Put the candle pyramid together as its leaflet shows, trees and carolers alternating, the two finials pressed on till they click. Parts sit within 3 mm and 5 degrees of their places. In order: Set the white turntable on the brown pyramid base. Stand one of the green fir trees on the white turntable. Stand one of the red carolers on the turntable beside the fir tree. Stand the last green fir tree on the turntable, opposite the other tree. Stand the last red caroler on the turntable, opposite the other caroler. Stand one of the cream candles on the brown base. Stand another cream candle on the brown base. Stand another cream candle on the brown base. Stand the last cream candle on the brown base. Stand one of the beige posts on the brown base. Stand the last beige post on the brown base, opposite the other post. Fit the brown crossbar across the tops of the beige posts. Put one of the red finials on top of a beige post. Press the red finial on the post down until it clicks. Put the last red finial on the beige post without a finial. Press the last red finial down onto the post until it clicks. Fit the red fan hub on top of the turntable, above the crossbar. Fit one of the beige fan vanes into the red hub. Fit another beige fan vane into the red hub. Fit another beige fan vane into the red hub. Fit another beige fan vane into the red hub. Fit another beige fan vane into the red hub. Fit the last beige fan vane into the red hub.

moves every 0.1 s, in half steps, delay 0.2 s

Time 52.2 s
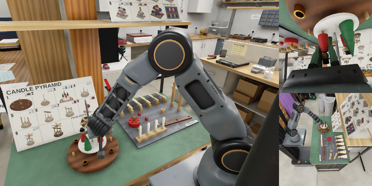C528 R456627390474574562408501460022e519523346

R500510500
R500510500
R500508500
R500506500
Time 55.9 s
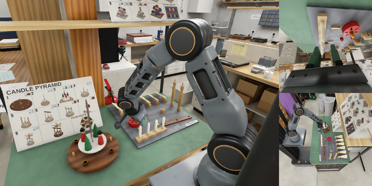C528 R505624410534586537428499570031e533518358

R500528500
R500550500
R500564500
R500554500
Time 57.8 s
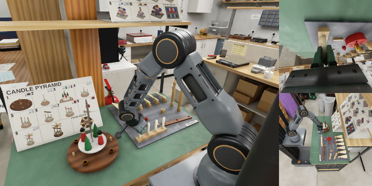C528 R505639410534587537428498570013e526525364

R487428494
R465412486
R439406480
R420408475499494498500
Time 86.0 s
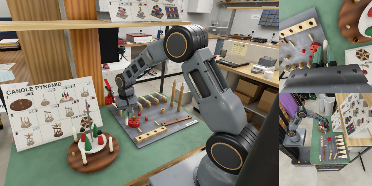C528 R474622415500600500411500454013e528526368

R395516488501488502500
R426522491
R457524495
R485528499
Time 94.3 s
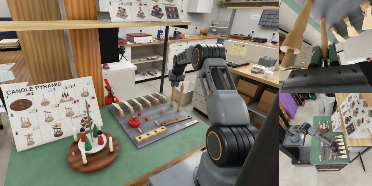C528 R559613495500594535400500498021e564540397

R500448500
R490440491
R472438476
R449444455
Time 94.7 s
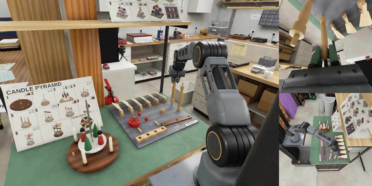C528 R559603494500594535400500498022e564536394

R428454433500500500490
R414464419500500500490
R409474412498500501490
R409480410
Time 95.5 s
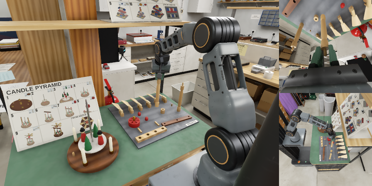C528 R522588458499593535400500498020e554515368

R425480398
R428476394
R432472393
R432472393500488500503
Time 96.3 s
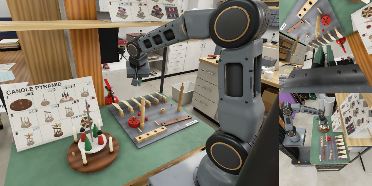C528 R497579421496593536401500489013e555507345

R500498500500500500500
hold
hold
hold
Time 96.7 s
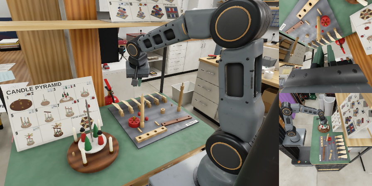C528 R497579421496593535401500489013e555507345

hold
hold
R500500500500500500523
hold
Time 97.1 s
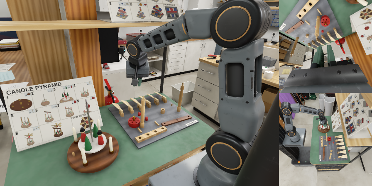C528 R497579421496593535401500489013e555507345

R499502503500498500500
R507516512497488499500
R519532523493478498500
R532548533490466495500
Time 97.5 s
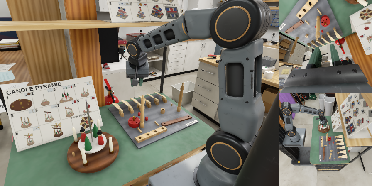C528 R498580422495594535401500485036e555507346

R536556540487456494500
R529556538489460493500
R520550531492470495500
R511538517497484497500
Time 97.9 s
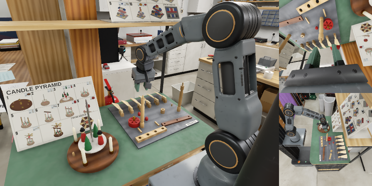C528 R505593431491597523411502455036e553510354

R504528505500494500500
R502514499
R500504500
hold
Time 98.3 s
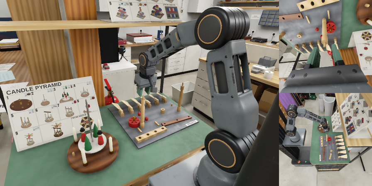C528 R506598433490597522413502451036e551511358

hold
R499514503497500499500
R498530505495500498500
R497552510493500498500
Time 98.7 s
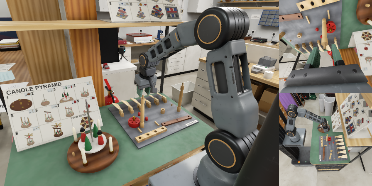C528 R506599433490597521413502451036e551512359

R497566510491502499500
R500558504
R501536502
R502516499
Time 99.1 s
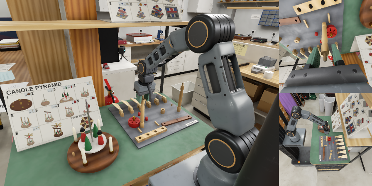C528 R505612435491598516413500451036e547516367

R500506500
hold
hold
R500498500500500500477
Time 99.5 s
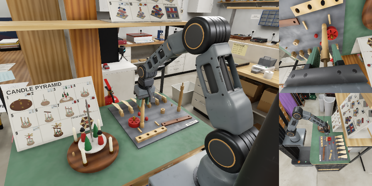C528 R505614435491598516413500451036e546517368

hold
R500500500
hold
hold
hold
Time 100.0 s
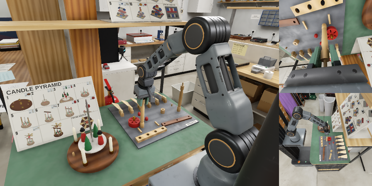C528 R505614435491598516413500451021e546517368

R500498500
R500486500
R500472500500500500490
R500456500
R497444497
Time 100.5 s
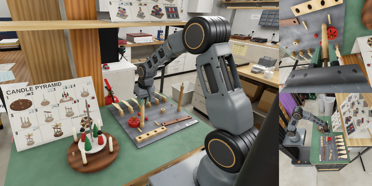C528 R505612435491598516413500451021e547516366

R482440486
R460442468
R433454448
R414466430500496500500
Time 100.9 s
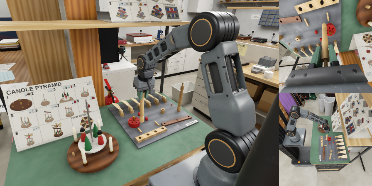C528 R503600432491598516413500452021e549513360

R404478421500480500500
R403488419498464501500
R404504421498452501500
R411520427498448501500
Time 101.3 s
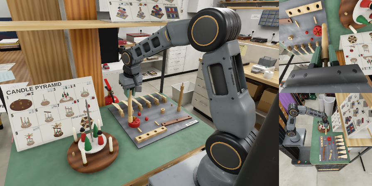C528 R484593417490598516418501443021e544512354

R433530446498462501500
R459536466500480500500
R482534486
R494528496
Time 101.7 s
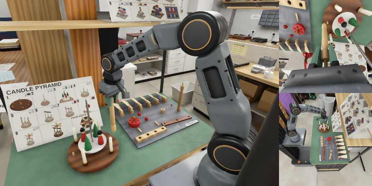C528 R467597403487598511439501421021e537515354

R500518500
hold
hold
hold
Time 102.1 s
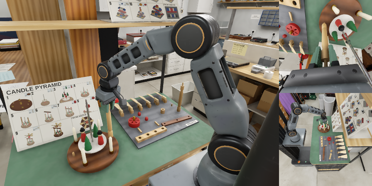C528 R465602402486598511440501420021e535515354

R501502502
R501506502499500503500
R500508500
R502510499
R500510500
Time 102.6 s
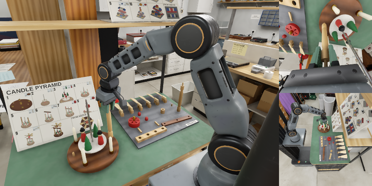C528 R465603402485598511440500420021e535516355

R500510500
R500510500
R500510500
R500510500
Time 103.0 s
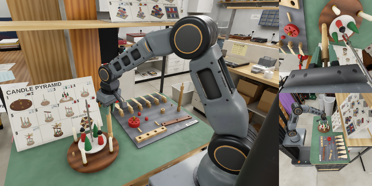C528 R465605402485598511440499420021e534516355

R500510500
R500510500
R500510500
R500508500
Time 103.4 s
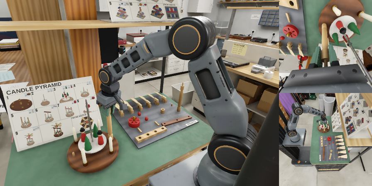C528 R465608402485598511440500420021e533517356

hold
hold
R500502500500500500515
hold
hold
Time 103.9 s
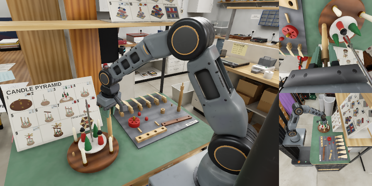C528 R465609402485598511440500420021e533517356

hold
hold
hold
R500490500
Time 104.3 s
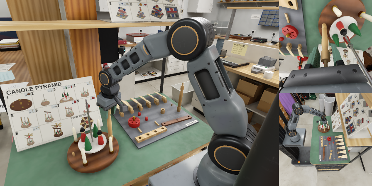C528 R465609402485598511440500420036e533517356

R500478500
R500454500
R500428500
R503406503
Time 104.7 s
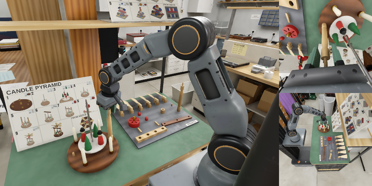C528 R465606402485598511440500420036e535516355

R509392507
R523406517500504500500
R541434529500508500500
R563466547500514500500
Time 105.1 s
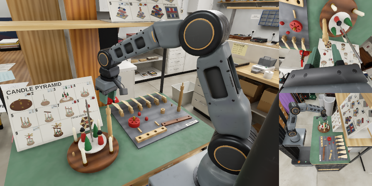C528 R467585403485598511440500420036e542512351

R582494565500524500500
R596512575500530500500
R599520576499532498500
R604520578499536498500
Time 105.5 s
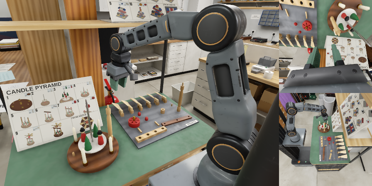C528 R485579416486598513427499431036e549510351

R602516579502536499500
R602512579502534499500
R602512577499534498500
R604510578499536498500
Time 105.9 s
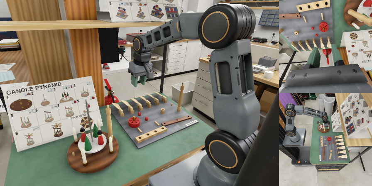C528 R508583433490598516412499453036e554510356

R602508579501536497500
R604510578501536497500
R602510579502534499500
R602512579502532499500
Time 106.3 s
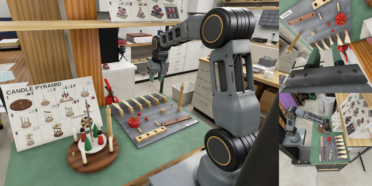C528 R528584448495598517403500475036e557513365

R602514577500526500500
R602520577499518498500
R599528576
R587534566502502499500
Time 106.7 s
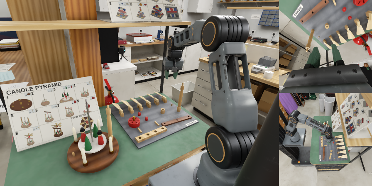C528 R550587465499598517400499496036e563519377

R566536550
R542536531
R516532513
R503522503
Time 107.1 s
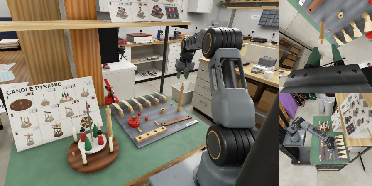C528 R568594478499598517400500499036e568528387

R498510501
hold
hold
hold
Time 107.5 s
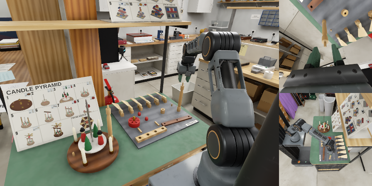C528 R569598479500598518400500498036e569528388

R500514500
R500532500
R500554500
R500564500500502500500
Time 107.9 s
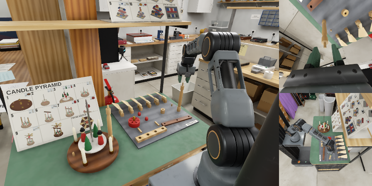C528 R569601479500598518400500498036e569529389

R500556500
R500538500
R500518500
R499506498
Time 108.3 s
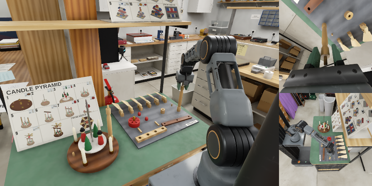C528 R569613479500598518400500499036e569532392

hold
hold
R500500500500500500477
hold
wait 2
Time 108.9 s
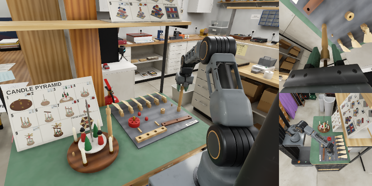C528 R569614479500598518400500499036e569533392

hold
hold
R500496500
R500484500
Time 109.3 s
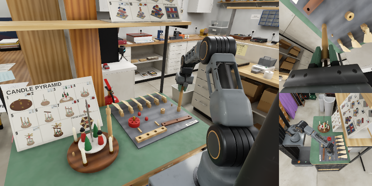C528 R569614479500598518400500499021e569533392

R500470500
R500452500
R495438498
R479430484
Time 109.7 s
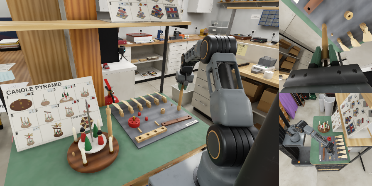C528 R569609479500598518400500499021e569531390

R457432465
R429442443
R409458429
R400470420
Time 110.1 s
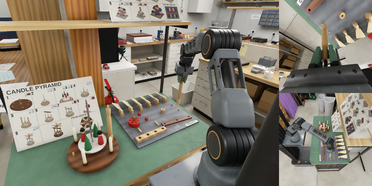C528 R562595473500598518400500499021e565522381

R400480416
R399484412
R399486412
R401488413
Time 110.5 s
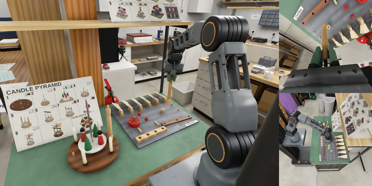C528 R540589456500598518400500499021e558514366

R403488413
R404486410
R405482407498498501500
R407478407498488501500
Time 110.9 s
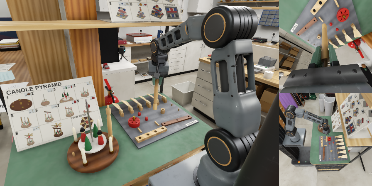C528 R518585436500598518400500499021e555509355

R409476406498476501500
R407474407500456500500
R405474405500436500500
R403474406498426501500
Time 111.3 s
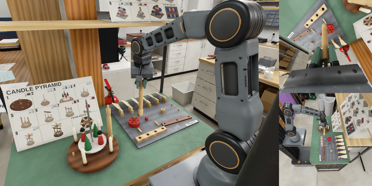C528 R495580413497598518402500481021e554508346

R400472411498426501500
R396476417498428501500
R389482422498426501500
R382492429498426501500
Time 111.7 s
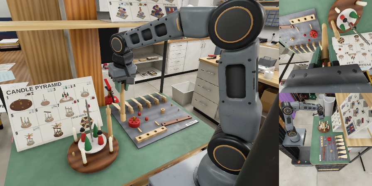C528 R474574394488598514426501432021e550508343

R378504443499432503500
R376522455501452502500
R378540465501472502500
R392566474498486501500
